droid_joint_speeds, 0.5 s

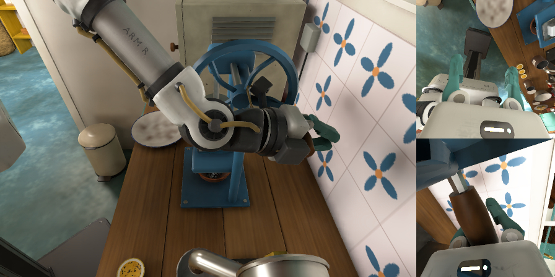R joints 24 45 -31 97 -25 -41 -49, 506 -618 361, 78 -56 -27, 19 -19 96, 2. L joints 21 46 87 77 134 -97 -123, 446 -34 494, 0 0 -100, 0 -100 0, 72. Torso joints 852. Camera 198 -675 605, 50 52 -69, 72 -70 0

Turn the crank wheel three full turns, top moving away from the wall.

[-0.14, -0.73, -0.09, 0.43, -0.35, 0.25, 0.05, 0.92, 0.03, -0.01, 0.02, 0.02, 0.01, 0.01, 0.00, 0.00, 0.000]
